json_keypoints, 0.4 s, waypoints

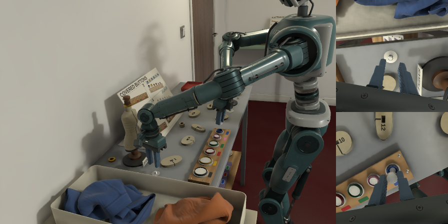R 333 155 80, 15 -4 -99, -27 -96 0, 22. L 507 516 52, 0 -1 -100, 95 -31 0, 26. Base. Camera 66 1317 661, 38 -83 -40, -92 -38 -8
{"right": {"points": [314.5, 159.9, 198.3, 338.1, 175.5, 79.8, 327.0, 135.3, 79.7]}, "left": {"points": [507.2, 517.7, 172.1, 528.8, 509.1, 52.2, 485.3, 523.5, 52.0]}, "base": [0.0, 0.0, 0.000]}

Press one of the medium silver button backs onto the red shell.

{"right": {"points": [316.3, 159.9, 165.8, 336.9, 164.9, 47.3, 331.5, 145.6, 47.2]}, "left": {"points": [504.0, 522.6, 136.1, 525.5, 514.0, 16.2, 481.9, 528.4, 16.1]}}
